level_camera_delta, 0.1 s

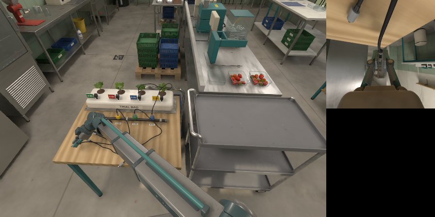R -512 811 498, -67 70 -24, 39 5 -92, 12. Base. Camera 882, 0 72 70, 100 0 0

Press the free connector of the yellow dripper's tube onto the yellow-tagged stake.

R546458530516489487488 B500500500
